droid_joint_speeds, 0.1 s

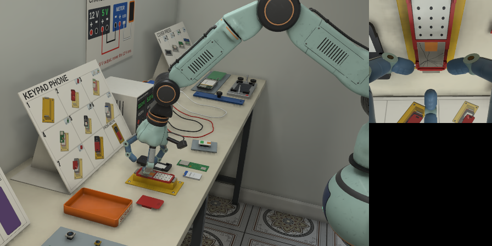R joints -19 45 87 -9 29 -42, 572 196 49, 21 3 -98, 36 93 11, 46, tips 0 -31 133, 27 15 133, -27 16 133. Torso joints 284. Base. Camera 17 1185 654, 37 -85 -38, -90 -44 9

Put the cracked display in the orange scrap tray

[0.00, 0.09, -0.01, -0.03, -0.09, 0.03, 0.68, 0.000, 0.000, 0.000, 0.000, 0.000, 0.000, 0.000, 0.000, 0.000, 0.000, 0.000, 0.000, 0.00]
